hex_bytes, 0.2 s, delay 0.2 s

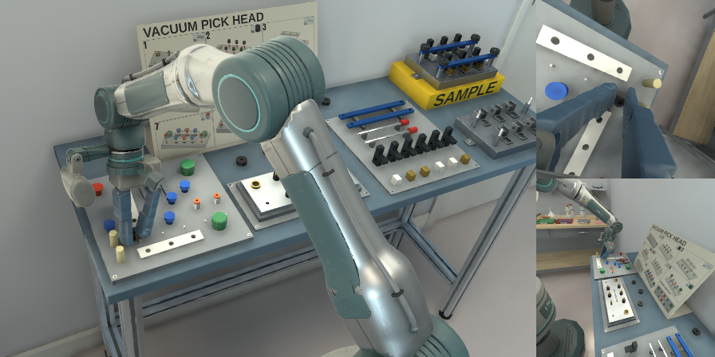R -174 807 690, 6 92 -38, -81 -18 -56, 15. Camera 824, 7 67 74, 99 -11 0

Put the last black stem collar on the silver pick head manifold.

89D70E6F37FA80081DE05
